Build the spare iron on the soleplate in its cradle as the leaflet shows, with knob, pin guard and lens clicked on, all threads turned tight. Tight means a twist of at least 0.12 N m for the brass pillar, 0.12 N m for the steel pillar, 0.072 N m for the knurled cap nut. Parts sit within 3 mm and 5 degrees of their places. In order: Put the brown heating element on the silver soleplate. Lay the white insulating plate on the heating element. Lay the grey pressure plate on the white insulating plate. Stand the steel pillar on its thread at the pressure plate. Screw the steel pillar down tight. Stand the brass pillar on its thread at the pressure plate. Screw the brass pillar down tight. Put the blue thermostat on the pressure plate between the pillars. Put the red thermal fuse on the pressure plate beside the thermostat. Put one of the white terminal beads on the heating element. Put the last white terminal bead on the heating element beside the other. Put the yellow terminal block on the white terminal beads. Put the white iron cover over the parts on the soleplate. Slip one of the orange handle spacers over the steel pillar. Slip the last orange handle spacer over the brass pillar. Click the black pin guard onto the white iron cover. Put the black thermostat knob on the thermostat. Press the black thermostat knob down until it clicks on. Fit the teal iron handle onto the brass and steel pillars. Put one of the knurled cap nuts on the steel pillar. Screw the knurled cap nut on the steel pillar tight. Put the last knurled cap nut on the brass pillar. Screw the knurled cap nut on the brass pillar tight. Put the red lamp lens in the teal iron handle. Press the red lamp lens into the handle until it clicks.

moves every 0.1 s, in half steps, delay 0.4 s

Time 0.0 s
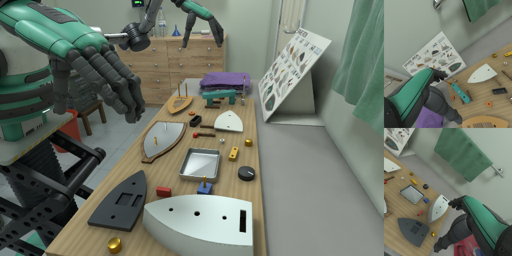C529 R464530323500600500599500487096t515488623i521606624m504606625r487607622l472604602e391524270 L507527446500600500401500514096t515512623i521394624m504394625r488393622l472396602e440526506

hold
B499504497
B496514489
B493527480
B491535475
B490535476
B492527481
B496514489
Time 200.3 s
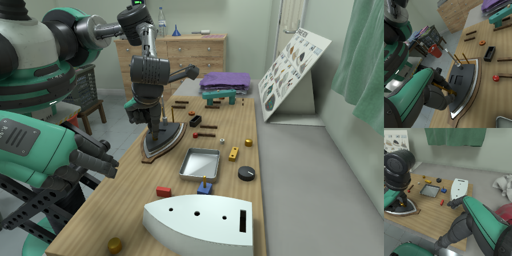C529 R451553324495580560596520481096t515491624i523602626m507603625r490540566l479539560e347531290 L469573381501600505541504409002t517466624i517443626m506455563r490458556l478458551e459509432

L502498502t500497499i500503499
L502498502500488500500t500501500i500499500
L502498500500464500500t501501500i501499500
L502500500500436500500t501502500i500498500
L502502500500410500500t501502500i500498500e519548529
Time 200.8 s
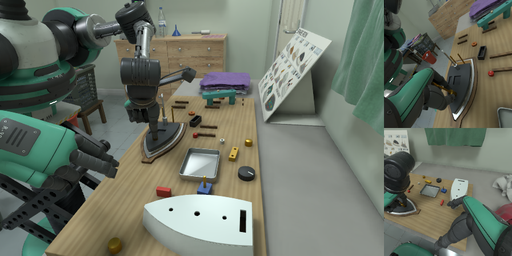C529 R451553324495580560596520481096t515491624i524602626m507603625r490540566l479539560e347531290 L469573381502600505534504406002t517466624i516443626m506455563r490458556l478458551e458509432

L502502500500392500500t500506500i499493499m500501503r500501502l500501502
L502500502500384500500t499504500m500501504r500501504l500501503
L500498500500384500500t498502500m500503506r501503505l501502506
L500498500500384502500i499499500m500500507r500501506l501501503
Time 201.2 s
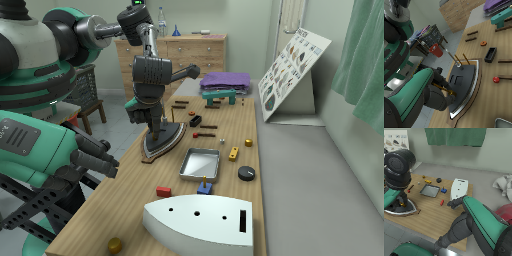C529 R451553324495580559596520481096t515491624i523602626m507603625r490540566l479539560e347531290 L470573381501600506556504417006t517468624i516440626m506455562r490458556l478458551e459511433

L500498500498384502500m500499505r500500504e520502618
L500498502498384500500m500500503r500499503l500500502
L500496502500384500500m500500502r500500502e500482621
L498496502498384500500m500500502r500500502
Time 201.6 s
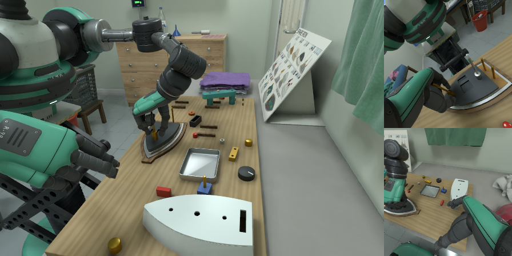C529 R451553324495580560596520481096t515491624i523602626m507603625r490540566l479539560e347531290 L470573381498600505599503485013t516473624i516434625m507457566r490459559l478459554e465519447

L498496500498388498500m500500502r500500502l500500502e483456596
L496496501498402500500m500500502
L496496501498416500500e479428542
L498498500498426498500l501501501
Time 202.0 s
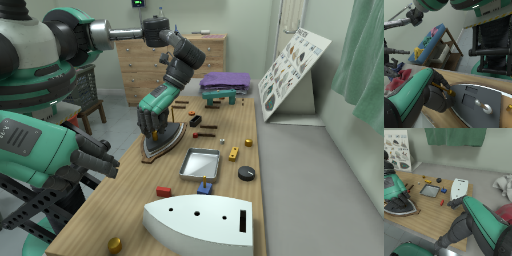C529 R451553324495580560596520481096t515491624i523602626m507603625r490540566l479539560e347531290 L471573381495600502576503565012t515473624i515434625m507457572r490459564l478460557e467518471

L498498500498434498500
L496498499500440500500
L496498501500444502500e488456482
L496500501500438502500e504508499
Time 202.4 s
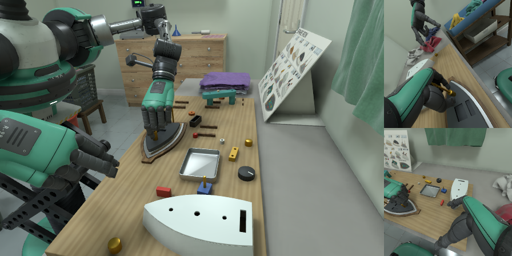C529 R451553324495580560596520481096t515491624i523602626m507603625r490540566l479539560e347531290 L470573381496600498513503599012t515473624i515434625m507457574r490459566l478460559e464506486

Re500502500 L500502500500424500500e520558500
L502500502500410498500m499499500e526564478
L502498502500398498500
L498498500502390500500
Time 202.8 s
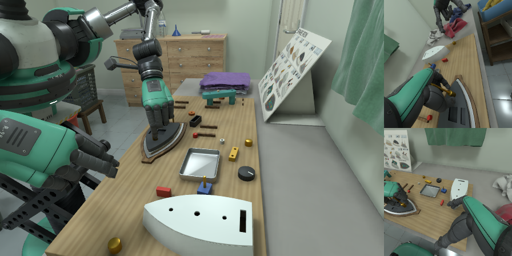C529 R451553324495580560596520481096t515491624i523602626m507603625r490540566l479539560e347531290 L470573381498600496468503595012t515473624i515434625m507457574r490459566l479461560e460492484

L498500498502384500500e509498383
L498500498502382500500
L498500498502384500500e492506381
L496502501504384501500
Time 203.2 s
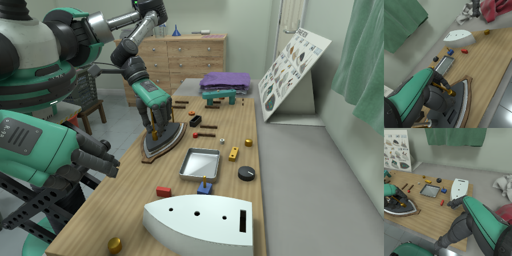C529 R451553324495580559596520480096t515491624i524602626m507603625r490540566l479539560e347531290 L470573382500600495424503565012t515473624i515434625m506457574r490459566l479461560e464501480

L496500499504382501500e478506400
L496500499502386502500e484536420
L496498499502414500500
L497502503502450502500
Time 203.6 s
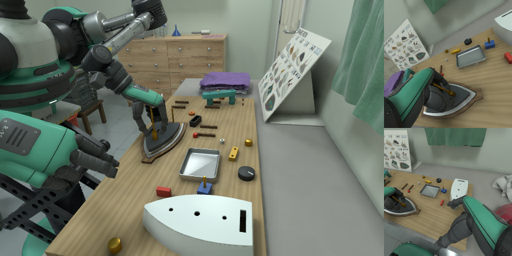C529 R451553324495580559596520481096t515491624i523602626m507603625r490540566l479539560e347531290 L470573381504600497403503476013t515473624i515434625m506456574r490459566l479461560e465502456

L500498502500470502500e494504483
L498500500500476502500e493494485
L498500498500476500500
L500500498500476500500e493494487
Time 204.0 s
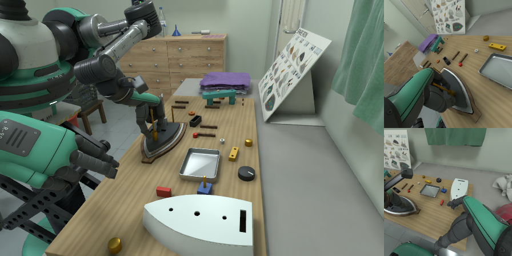C529 R451553324495580559596520480096t515491624i523602626m507603625r490540566l479539560e348531290 L470573381505600502447504415013t515473624i515434625m506456574r490459566l479461560e462509440

L498500498500478502500e488476482
L496500499502480502500e461418464
Re500508500 L500498500500476500500e450406458
L504494499498478498500e466446475
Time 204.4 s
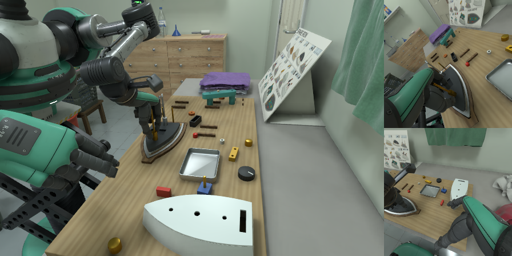C529 R451553324495580559596520481096t515491624i523602626m507603625r490540566l479539560e347531290 L470573381505600503464504407013t515473624i515434625m506456574r490459566l479461560e461509437

L502496500498488500500
hold
hold
hold
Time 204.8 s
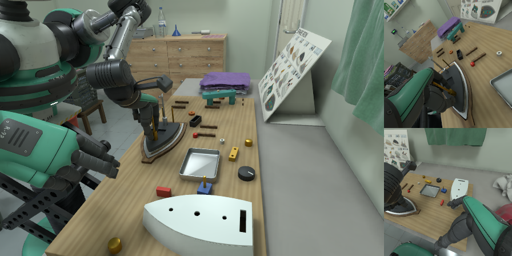C529 R451553324495580559596520480096t515491624i523602626m507603625r490540566l479539560e348532290 L470573381504600504483505402013t515473624i515434625m506456574r490459566l479461560e454496431

hold
Lt500498500i500501500
L498498502t500495500i500505500
Lt500495500
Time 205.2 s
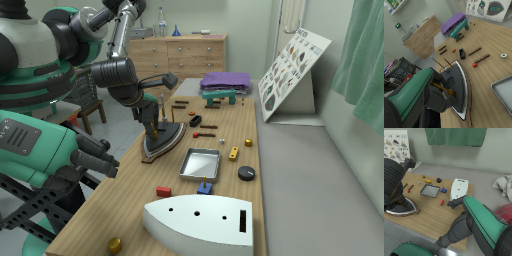C529 R451553324495580559596520481096t515491624i524602626m507603625r490540566l479539560e347531290 L470573381504600504488504401013t515473624i515434625m506456574r490459566l479461560e453494430

Lt500495500i501505500
Lt500496500i501505500
L500500500500504500500t500496500i501505500
L500500502500526500500t500499500i500501500e509502512
